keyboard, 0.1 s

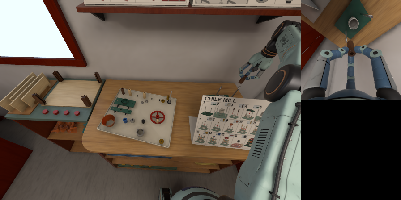R 554 444 543, 2 99 14, -26 -13 96, 16, tips 0 -15 146, 15 9 146, -13 7 146. Base. Camera 701, 0 77 63, 100 0 0

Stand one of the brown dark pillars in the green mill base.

> d5 x15
